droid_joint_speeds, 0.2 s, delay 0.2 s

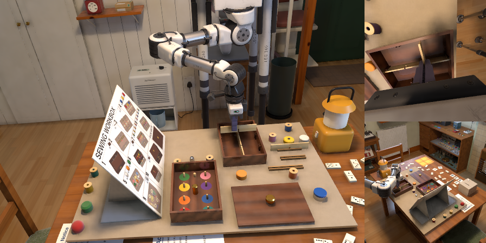R joints 74 93 -96 128 88 -84 -37, 610 -68 95, 0 0 -100, -100 -1 0, 3. Torso joints 616. Base. Camera 1575 -206 789, -83 -5 -56, 0 100 -9

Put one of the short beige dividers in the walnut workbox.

[0.00, 0.00, 0.00, 0.00, 0.00, 0.00, 0.00, 1.00, 0.000, 0.000, 0.000, 0.00]
